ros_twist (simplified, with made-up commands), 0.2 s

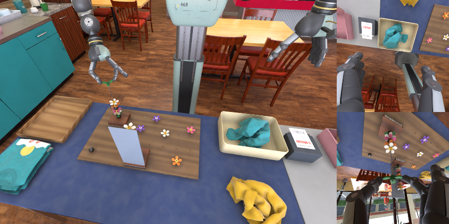R 464 -383 294, 50 27 -82, -45 89 1, 44, tips 0 -32 145, 23 87 141, 0 29 146, -23 90 140. L 468 354 439, 0 0 -100, 0 -100 0, 126, tips 0 76 145, 23 -74 147, 0 -74 147, -23 -74 147. Base. Camera 1045 -38 718, -69 -7 -72, -10 99 0

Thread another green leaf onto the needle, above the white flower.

right_twist: {linear: {x: -0.001, y: 0.001, z: -0.069}, angular: {x: 0.00, y: 0.00, z: 0.00}}
right_gripper: {position: 0.029}
right_thumb: {thumb_x: 0.000, thumb_y: 0.000, thumb_z: 0.000}
right_index: {index_x: 0.000, index_y: 0.000, index_z: 0.000}
right_middle: {middle_x: 0.000, middle_y: 0.000, middle_z: 0.000}
right_ring: {ring_x: 0.000, ring_y: 0.000, ring_z: 0.000}
left_twist: {linear: {x: 0.000, y: 0.000, z: 0.000}, angular: {x: 0.00, y: 0.00, z: 0.00}}
left_gripper: {position: 0.126}
left_thumb: {thumb_x: 0.000, thumb_y: 0.000, thumb_z: 0.000}
left_index: {index_x: 0.000, index_y: 0.000, index_z: 0.000}
left_middle: {middle_x: 0.000, middle_y: 0.000, middle_z: 0.000}
left_ring: {ring_x: 0.000, ring_y: 0.000, ring_z: 0.000}
cmd_vel: {linear: {x: 0.000, y: 0.000}, angular: {z: 0.00}}
